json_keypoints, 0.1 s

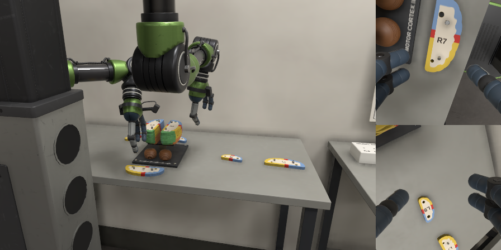R 476 -248 175, 49 -4 -87, 82 -31 48, 64, tips 0 -41 146, 12 40 147, -12 40 147. L 317 -58 109, 7 -6 -100, -99 -14 -6, 62, tips 0 40 145, 12 -39 146, -12 -39 147. Base. Camera -474 -390 452, 93 19 -32, 20 -98 0
{"right": {"points": [416.7, -242.7, 278.9, 441.4, -234.6, 154.4, 510.5, -261.1, 195.0], "thumb": [0.0, -41.3, 145.8], "index": [11.5, 39.9, 146.5], "middle": [-11.5, 40.3, 146.8]}, "left": {"points": [308.8, -51.4, 228.5, 276.8, -63.9, 106.5, 357.7, -52.6, 111.5], "thumb": [0.0, 39.9, 145.4], "index": [11.5, -38.9, 146.3], "middle": [-11.5, -39.0, 146.5]}, "base": [0.0, 0.0, 0.000]}

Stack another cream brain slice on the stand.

{"right": {"points": [428.5, -285.0, 267.9, 449.4, -266.3, 143.7, 502.9, -325.6, 172.8], "thumb": [0.0, -41.3, 145.9], "index": [11.5, 40.0, 146.6], "middle": [-11.5, 41.1, 146.8]}, "left": {"points": [312.0, -68.5, 175.4, 272.7, -70.2, 54.9, 354.3, -67.6, 55.9], "thumb": [0.0, 40.2, 145.4], "index": [11.5, -38.4, 146.8], "middle": [-11.5, -38.8, 147.0]}, "base": [-0.1, -0.1, 0.000]}
